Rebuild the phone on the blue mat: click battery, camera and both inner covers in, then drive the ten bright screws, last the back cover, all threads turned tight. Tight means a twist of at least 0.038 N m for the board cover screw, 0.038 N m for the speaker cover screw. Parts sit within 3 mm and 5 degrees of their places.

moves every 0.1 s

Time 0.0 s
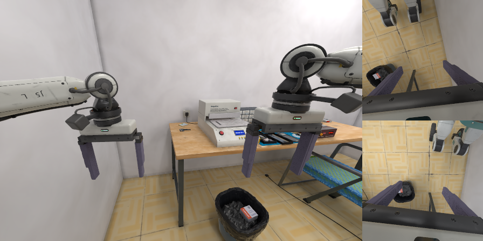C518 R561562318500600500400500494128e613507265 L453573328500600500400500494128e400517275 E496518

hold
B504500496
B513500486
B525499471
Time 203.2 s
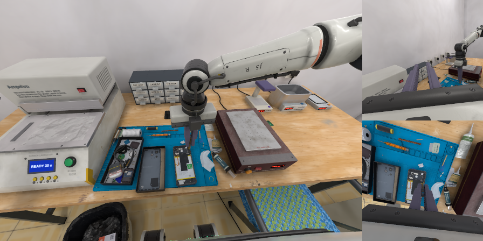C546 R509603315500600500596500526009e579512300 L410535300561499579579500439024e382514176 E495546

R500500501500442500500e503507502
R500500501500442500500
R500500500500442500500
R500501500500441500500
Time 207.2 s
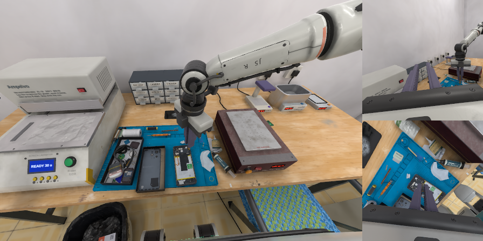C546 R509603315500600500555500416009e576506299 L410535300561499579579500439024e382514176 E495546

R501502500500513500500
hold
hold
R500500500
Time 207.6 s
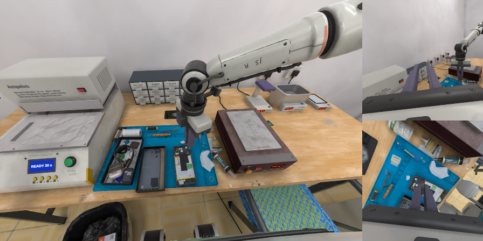C546 R509603315500600500545500411009e576506298 L410535300561499579579500439024e382514176 E495546

R500499500500497500500
R500498500500476500500
R500499500500453500500
R500500500500444500500
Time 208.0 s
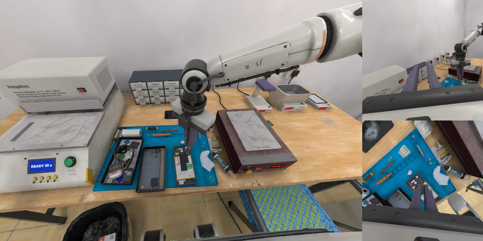C546 R509603315500600500581500442009e577508299 L410535300561499579579500439024e382514176 E495546

R500500500500442500500e506509503
R501500500500441500500
R501500500500442500500
R500500501500442500500
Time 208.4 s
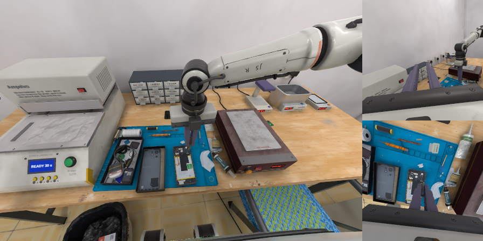C546 R509603315500600500597500526009e579513301 L410535300561499579579500439024e382514176 E495546

R500500500500442500500
R500500501500442500500e503508502
R500500500500441500500
R500500500500441500500
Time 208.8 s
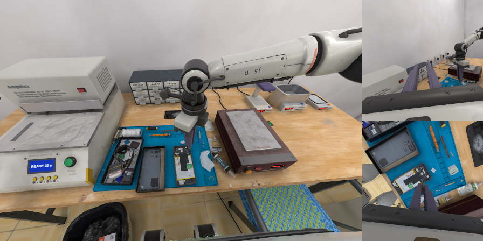C546 R509603315500600500540500592009e581517302 L410535300561499579579500439024e382514176 E495546

R501501500500442500500e503506501
R500500501500442500500
R500500500500442500500
R500500500500442500500
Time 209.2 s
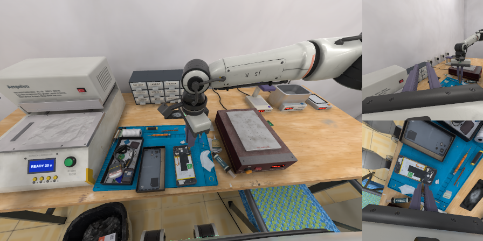C546 R509603315500600500455500589009e582521303 L410535300561499579579500439024e382514176 E495546

R499500500500441500500
R500500500500441499500e501504501
R500500500500442499500
R500500500500442500500
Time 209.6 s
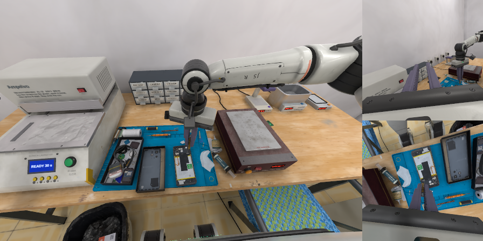C546 R509603315500600500405500531009e582524303 L410535300561499579579500439024e382514176 E495546

R500500500500442500500
R500500500500442500500e499505501
R499500500500445500500
R500502500500466500500
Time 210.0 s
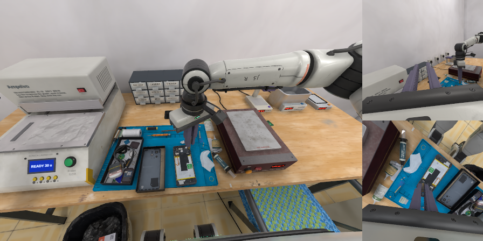C546 R509603315500600500418500442009e583527304 L410535300561499579579500439024e382514176 E495546

R501503499500493499500
R500502499500523499500
R500502500500546500500e499493499
R501502500500556501500
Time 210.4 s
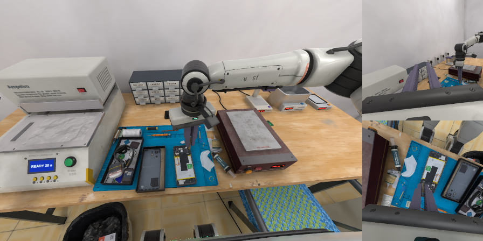C546 R509603315500600501402500482009e582526304 L410535300561499579579500439024e382514176 E495546

R501502500500559500500
R501502500499559500500
R500502500499559500500
R500502500500559500500e499493499
